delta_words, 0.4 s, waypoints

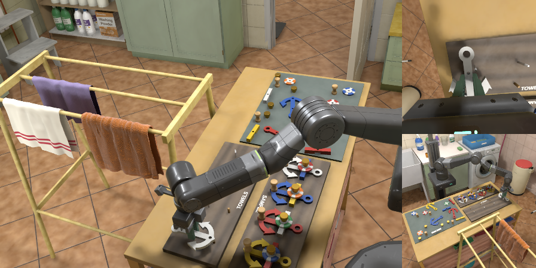R -144 1042 813, 0 100 0, 41 0 91, 17. Base. Camera 1109, -7 64 77, 99 12 0

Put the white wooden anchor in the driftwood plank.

R down 9 close 6 B500500500
